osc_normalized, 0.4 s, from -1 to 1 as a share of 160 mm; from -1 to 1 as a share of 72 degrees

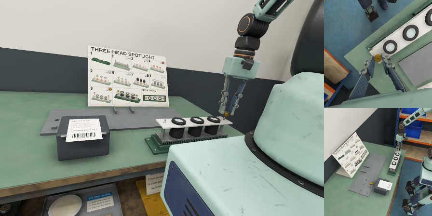R 359 -232 130, 0 0 -100, 37 93 0, 24. Base. Camera -36 254 291, 83 -45 -33, -42 -90 15

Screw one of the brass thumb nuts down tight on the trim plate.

[0.004, 0.001, -0.067, 0.000, 0.000, 0.000, 0.83, 0.000, 0.000, 0.000]
